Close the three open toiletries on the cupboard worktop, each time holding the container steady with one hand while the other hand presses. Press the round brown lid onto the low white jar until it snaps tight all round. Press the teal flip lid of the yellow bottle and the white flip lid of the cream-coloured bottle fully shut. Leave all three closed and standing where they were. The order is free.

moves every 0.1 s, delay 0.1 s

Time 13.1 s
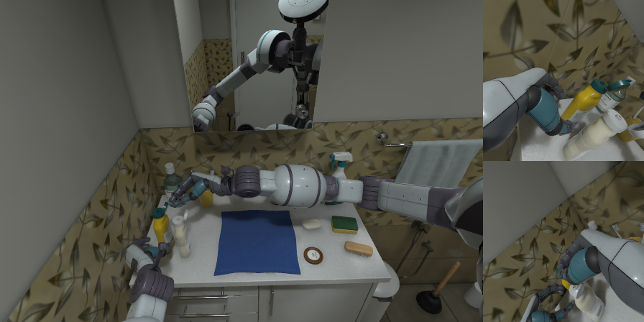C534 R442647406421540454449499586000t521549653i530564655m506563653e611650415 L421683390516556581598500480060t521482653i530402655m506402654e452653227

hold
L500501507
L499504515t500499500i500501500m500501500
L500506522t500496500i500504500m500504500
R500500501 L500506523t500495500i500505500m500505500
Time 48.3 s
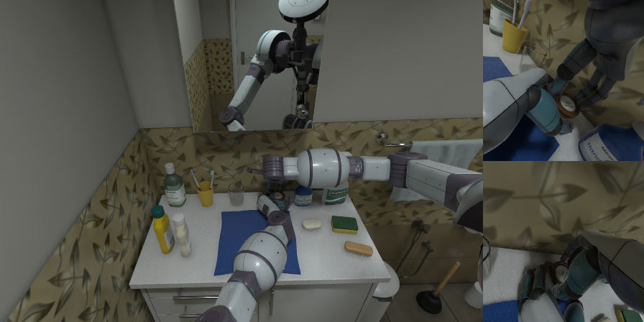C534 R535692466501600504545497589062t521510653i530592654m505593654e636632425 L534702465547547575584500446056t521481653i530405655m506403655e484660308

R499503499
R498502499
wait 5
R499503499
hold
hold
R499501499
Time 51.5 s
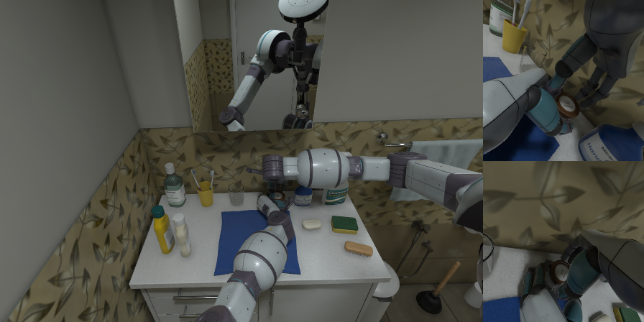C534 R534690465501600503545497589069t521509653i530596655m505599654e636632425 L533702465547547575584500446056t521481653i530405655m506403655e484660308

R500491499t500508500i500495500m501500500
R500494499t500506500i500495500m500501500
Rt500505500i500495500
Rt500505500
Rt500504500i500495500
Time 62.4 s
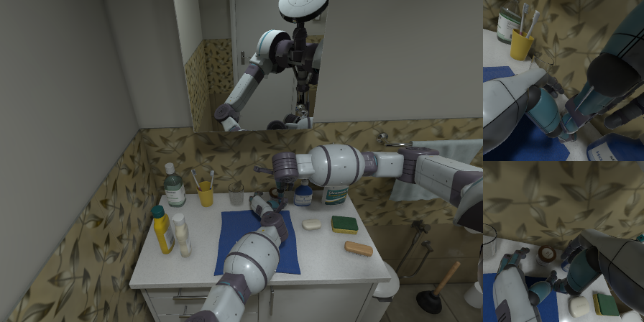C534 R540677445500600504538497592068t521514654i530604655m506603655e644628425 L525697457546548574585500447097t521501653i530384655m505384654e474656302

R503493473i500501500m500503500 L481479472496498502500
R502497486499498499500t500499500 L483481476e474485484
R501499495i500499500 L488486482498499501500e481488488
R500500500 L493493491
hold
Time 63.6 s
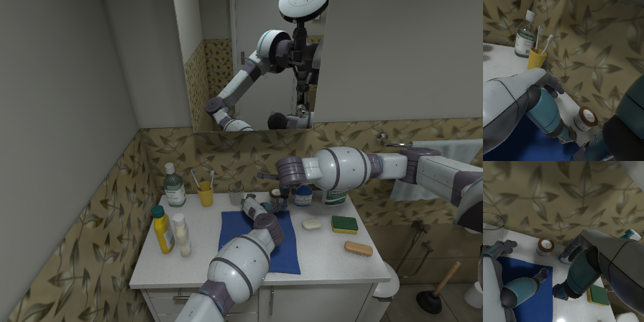C534 R541674438501600503535497594074t521511653i530605655m506606655e645628425 L518689446543553573586500449097t521501653i530384655m505384654e463650294

R500499501
hold
hold
hold
hold
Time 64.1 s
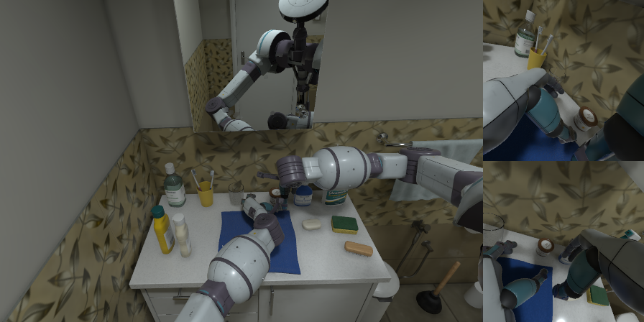C534 R541674438501600503535497594074t521511653i530605655m506606655e645628425 L518689446543553573586500449097t521501653i530384655m505384654e463650294

hold
hold
hold
hold
hold
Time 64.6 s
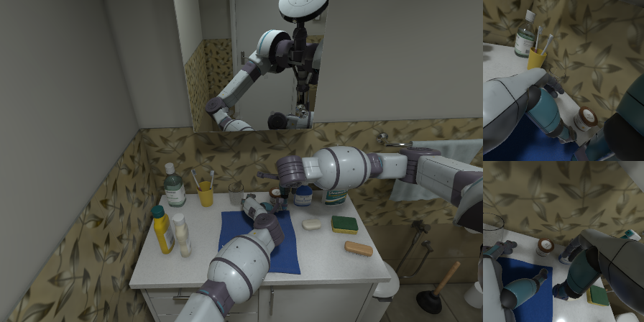C534 R541674438501600503535497594074t521511653i530605655m506606655e645628425 L518689446543553573586500449097t521501653i530384655m505384654e463650294

done
